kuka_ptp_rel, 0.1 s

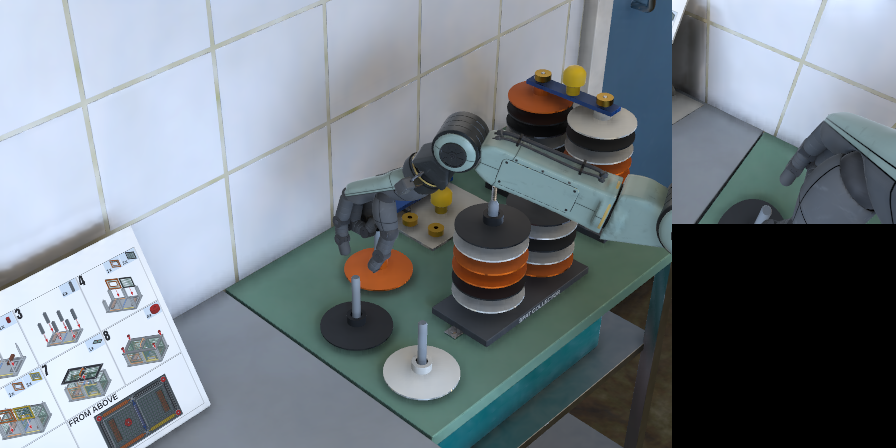R joints -36 12 93 0 -65 28, 551 381 153, -8 28 -96, 97 24 -1, 25, tips 20 25 148, 20 87 150, 8 52 89, -13 48 79. Torso joints 794. Base. Camera -613 1113 1213, 70 -41 -59, -53 -85 -3

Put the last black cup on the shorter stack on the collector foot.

PTP_REL {A1 -0.19, A2 0.16, A3 -3.74, A4 -0.17, A5 3.58, A6 0.26}
